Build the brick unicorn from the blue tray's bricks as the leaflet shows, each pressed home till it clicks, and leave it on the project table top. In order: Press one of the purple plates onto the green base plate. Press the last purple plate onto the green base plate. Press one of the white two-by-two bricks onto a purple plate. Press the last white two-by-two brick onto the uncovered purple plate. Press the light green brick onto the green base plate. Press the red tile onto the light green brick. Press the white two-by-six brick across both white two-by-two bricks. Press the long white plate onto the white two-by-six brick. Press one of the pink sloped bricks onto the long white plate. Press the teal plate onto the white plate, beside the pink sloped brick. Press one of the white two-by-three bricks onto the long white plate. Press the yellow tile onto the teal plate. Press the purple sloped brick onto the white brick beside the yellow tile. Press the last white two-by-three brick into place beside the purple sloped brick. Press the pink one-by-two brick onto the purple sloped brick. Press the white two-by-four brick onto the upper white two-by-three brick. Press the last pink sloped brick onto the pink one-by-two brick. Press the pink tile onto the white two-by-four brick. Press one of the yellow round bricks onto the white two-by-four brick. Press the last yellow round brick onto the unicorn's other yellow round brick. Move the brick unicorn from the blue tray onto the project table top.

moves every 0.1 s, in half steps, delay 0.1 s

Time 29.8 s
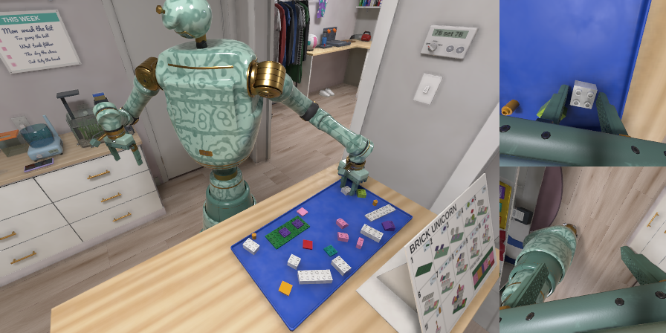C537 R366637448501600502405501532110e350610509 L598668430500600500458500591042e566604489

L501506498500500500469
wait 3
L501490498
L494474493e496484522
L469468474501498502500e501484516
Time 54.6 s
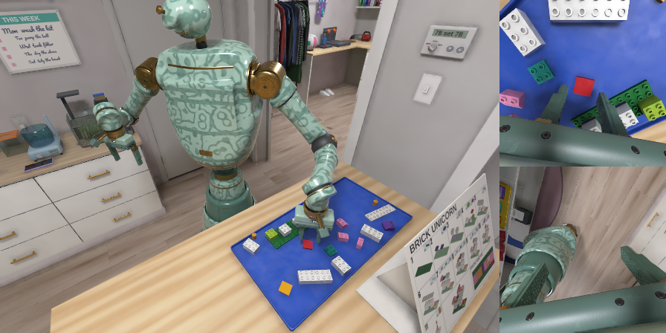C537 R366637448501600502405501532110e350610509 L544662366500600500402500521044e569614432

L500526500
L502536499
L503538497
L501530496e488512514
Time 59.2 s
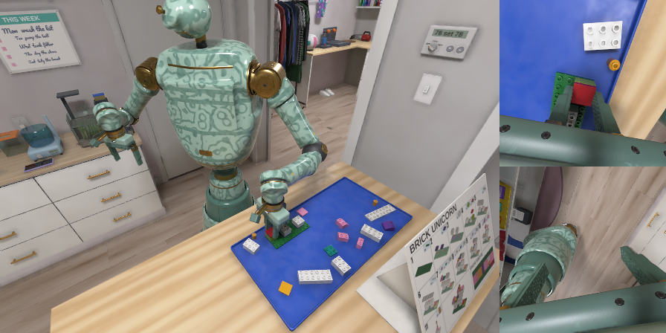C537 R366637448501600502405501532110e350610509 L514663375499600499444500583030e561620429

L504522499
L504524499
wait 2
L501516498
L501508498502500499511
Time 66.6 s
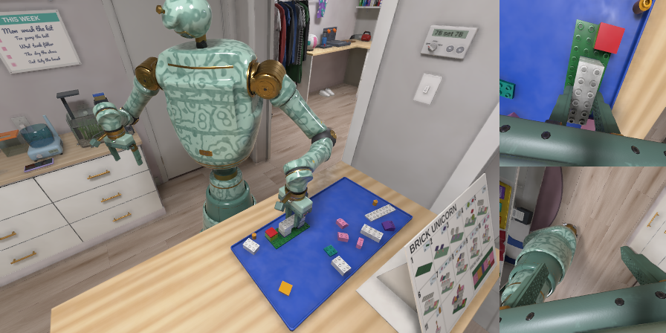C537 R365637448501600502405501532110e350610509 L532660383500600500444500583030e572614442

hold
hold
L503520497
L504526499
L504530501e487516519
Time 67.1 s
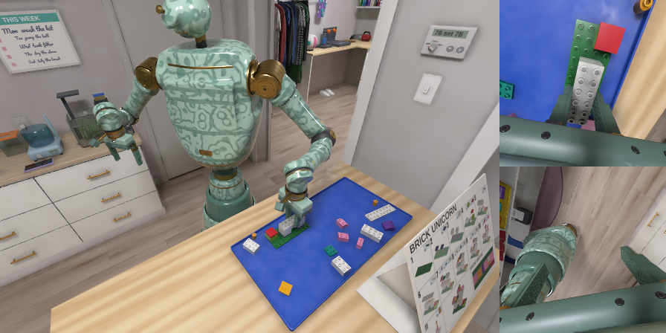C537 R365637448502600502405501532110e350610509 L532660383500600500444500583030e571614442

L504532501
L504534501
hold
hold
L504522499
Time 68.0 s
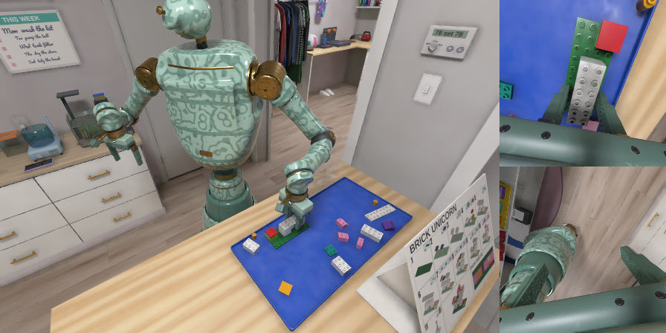C537 R366637448501600502405501532110e350610509 L533661383500600501444499583041e571615443

L499500498
L501488496
L510472497
L537464504e531468514
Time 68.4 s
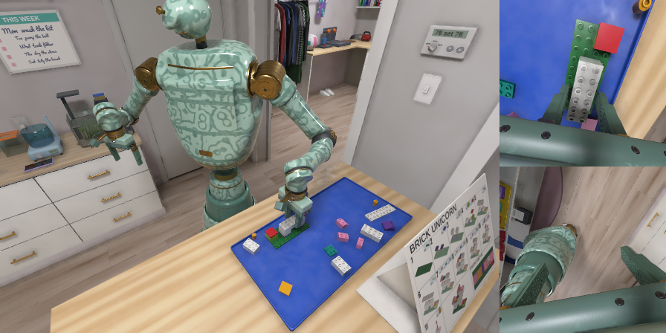C537 R365637448501600502405501532110e350610509 L532659383500600500444500583041e572614442

L568464511501502502496e534464538
L592482514501504502500e526474557
L605500514500506500500e511486566
L609510515501506498500e501496565
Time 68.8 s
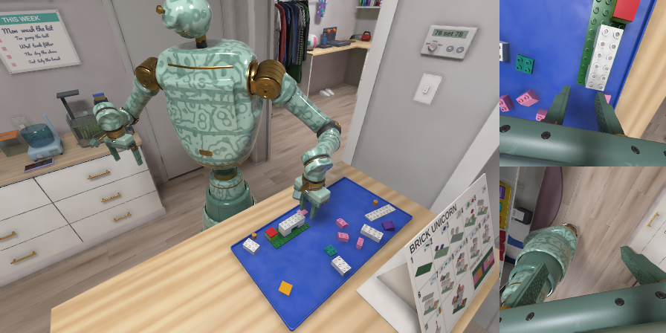C537 R366637448502600502405501532110e350610509 L548652386499600500446499584037e577609448

L612512517501506498500e494498558
L610514517501508498500e492500550
L610516517501508498500e492502542
L612516517499508498500e491502534
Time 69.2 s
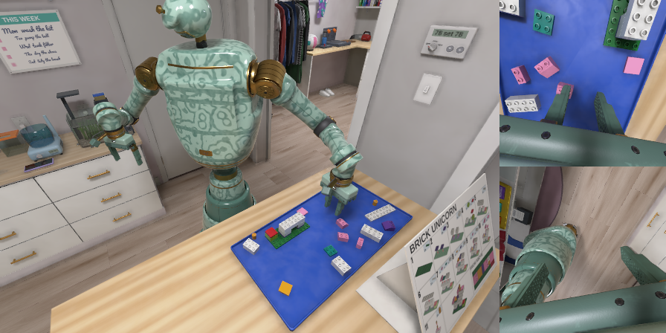C537 R365637448501600502405501532110e350610509 L571653390499600500450499587037e576609458

L612516517499508498500e493502525
L612516517501506498500e496500516
L610516517502506499500e498500509
L610516517499506498500
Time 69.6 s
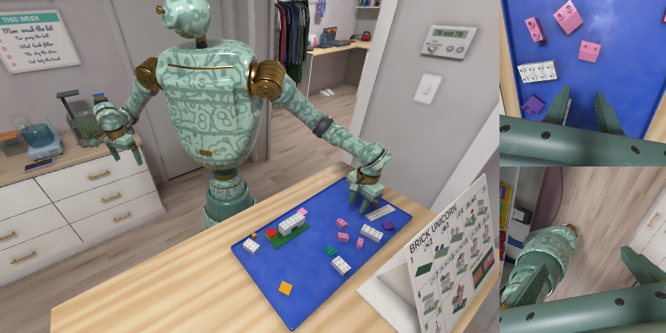C537 R366637448502600502405501532110e350610509 L595656394499600500455499589037e575610460

L607518516499506498500
L596520513
L578526510501502498500
L549530504501502498500
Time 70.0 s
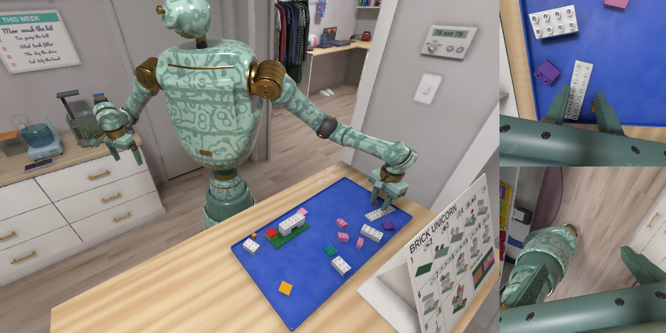C537 R366637448501600502405501532110e350610509 L616658399499600500458500591037e577608456

L525528499
L511520497
hold
hold
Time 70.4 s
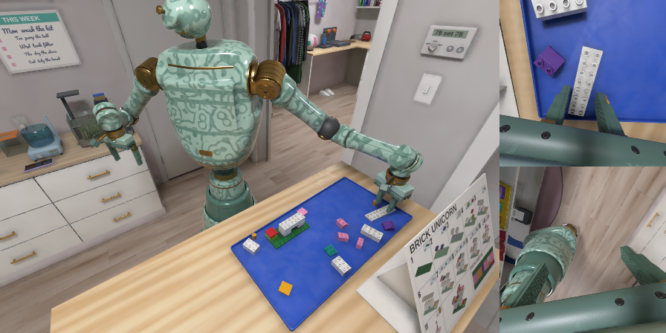C537 R366637448501600502405501532110e350610509 L621662399500600500459500591037e578608453

hold
L503518497
L504528499
L504536499
L503538497e483518512
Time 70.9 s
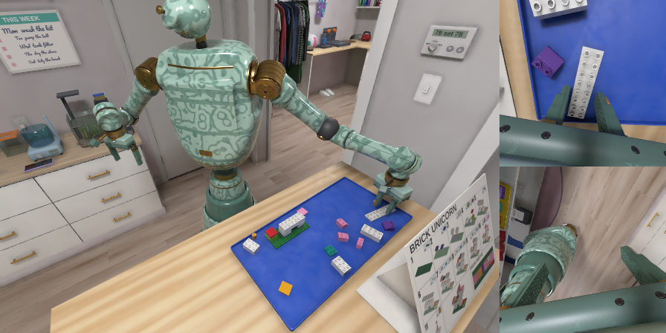C537 R365637448501600502405501532110e350610509 L621664400500600500459500591037e577609453

L503530495
L503520495
hold
L503508495
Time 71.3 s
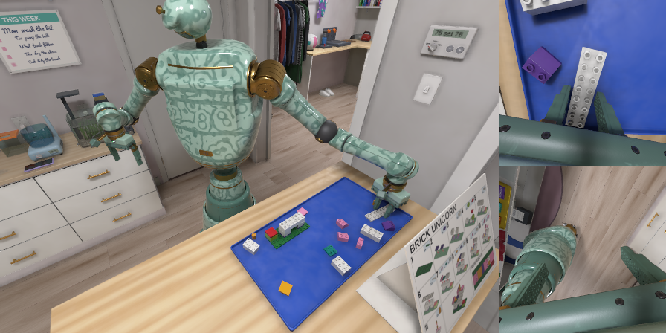C537 R365637448501600502405501532110e350610509 L621669400500600500459500591037e575611451

hold
hold
L503506497500502500463
hold
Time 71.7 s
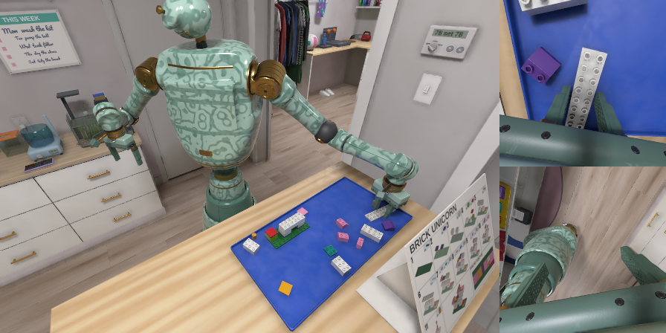C537 R366637448501600502405501532110e350610509 L620670399500600500459500591036e575611451

hold
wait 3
L503490495
L498474494
L474462491501498502500
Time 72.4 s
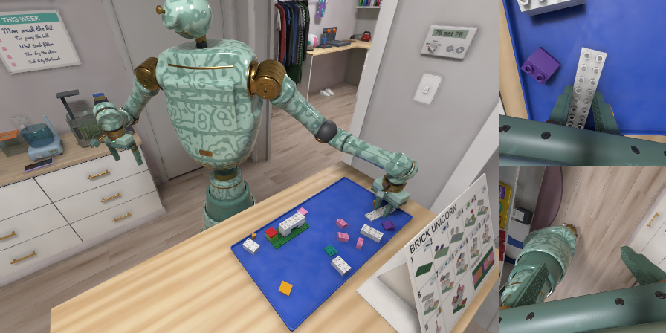C537 R366637448501600502405501532110e350610509 L620669400500600500459500591030e576611452

L446458487501496502500
L421468482
L406482480501496502500
L401490477501494502500
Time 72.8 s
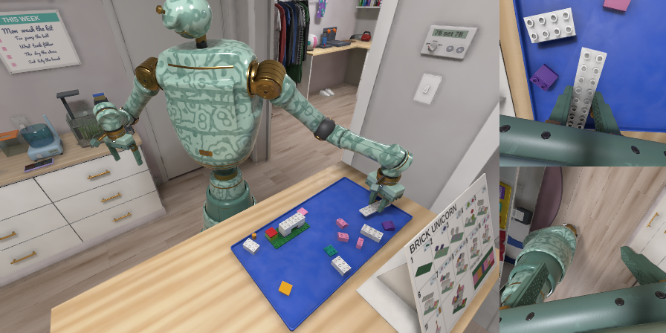C537 R365637448501600502405501532110e350610509 L609660397501600500458500591030e575611457

L401492477501494502500e490504530
L399494478501494504500e494502523
L399494478501492504500e500496515
L399492478501492502500e505492509
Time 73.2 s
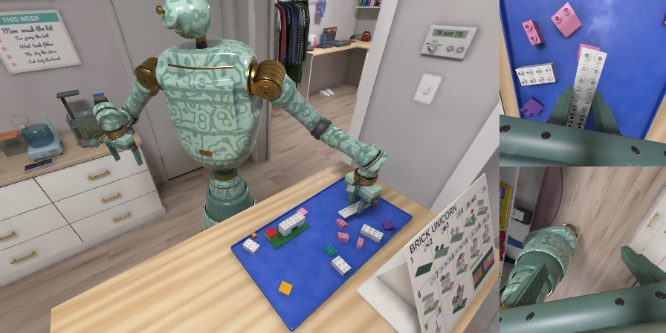C537 R365637448501600502405501532110e350610509 L588656393501600500454500589030e573612460

L399492478501494502500e508490500
L399494476501494504500e511490488
L399496476501492504500e514490477
L401498477501494502500e514490469
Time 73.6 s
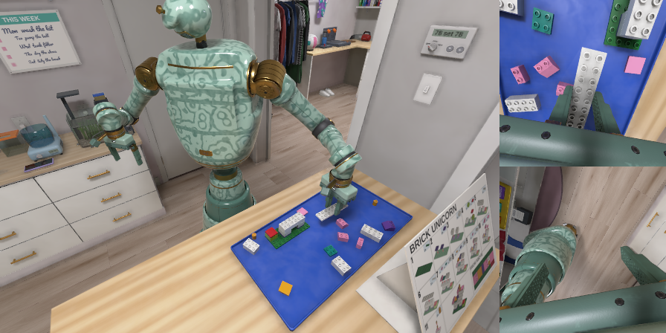C537 R365637448501600502405501532110e350610509 L566653389500600500449500586030e575610457

L399498478501494502500e510492457
L401500477501494502500e507494448
L408502478499496502500e502498445
L430510481e494504458
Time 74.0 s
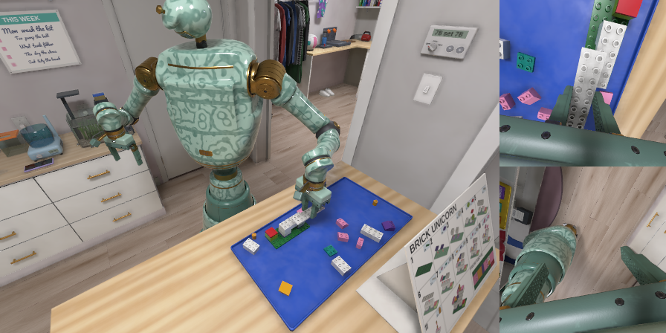C537 R366637448501600502405501532110e350610509 L544652385500600501445499584030e576610446

L452518487501498502500e488508474
L477518492
L493516496
hold
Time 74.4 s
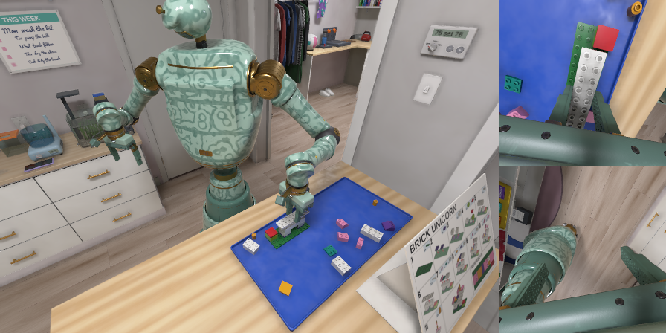C537 R365637448501600502405501532110e350610509 L533654382500600501444499583030e574612439

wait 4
L503504497
hold
L503504497
L503504497
hold
hold
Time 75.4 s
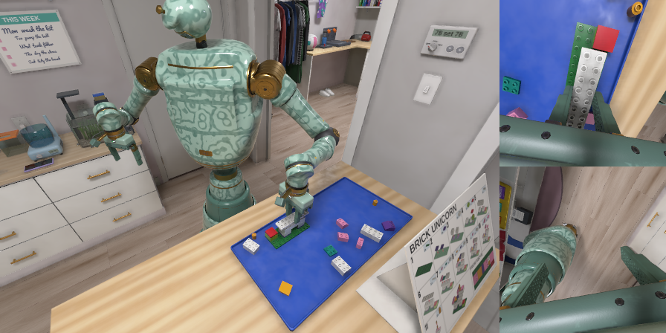C537 R366637448501600502405501532110e350610509 L532655383499600501444499583030e574612440

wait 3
L501508498
L501514498
L503516497
L503514497
L503512497
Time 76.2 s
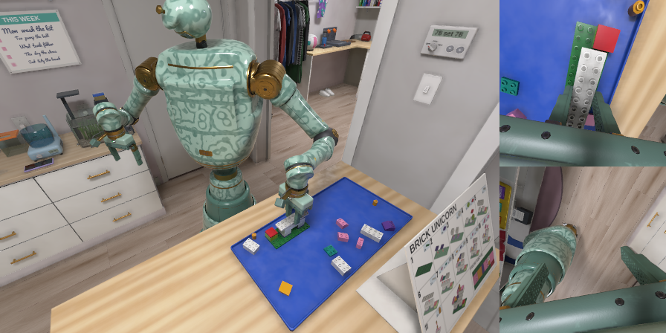C537 R365637448501600502405501532110e350610509 L532656383499600501444499583030e573613441

hold
hold
L503506497
L503500497
L501498498
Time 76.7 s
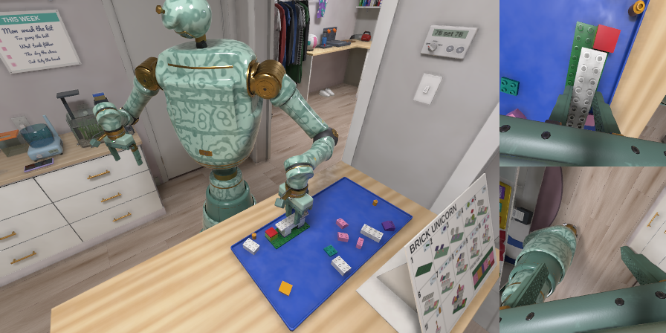C537 R365637448502600502405501532110e350610509 L532656383499600501444499583030e573613441

hold
hold
hold
L503504495
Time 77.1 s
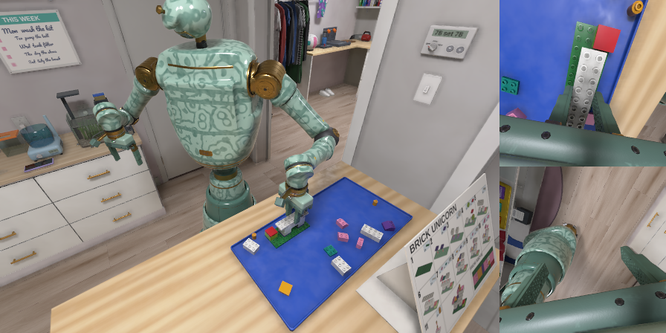C537 R365637448501600502405501532110e350610509 L532655383499600501444499583030e573612440

hold
hold
L503508497
L503514497
L502520499e491512513
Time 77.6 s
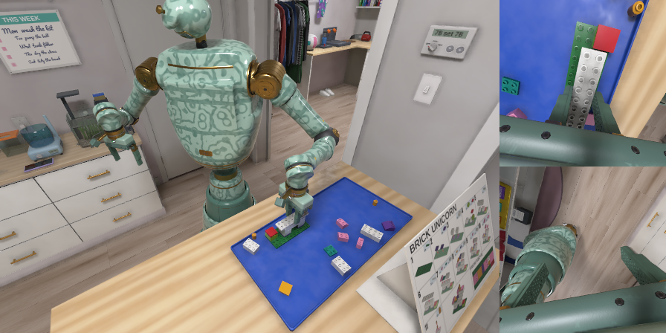C537 R365637448501600502405501532110e350610509 L533656383500600501444499583030e573612440

L502524499e488514516
L502534501
L502540501
L502536501
